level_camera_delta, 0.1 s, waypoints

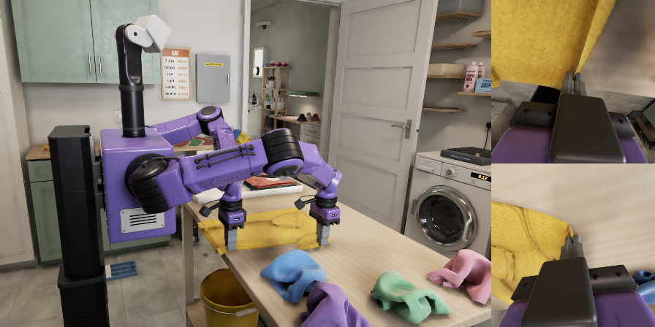R 259 501 992, 1 100 0, 40 0 -91, 3. L -35 502 949, 1 100 0, 40 0 -92, 5. Base. Camera 1357, 1 24 97, 100 -2 0

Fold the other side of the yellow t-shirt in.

R491449522494500494497 L497483508492500497502 B500500500
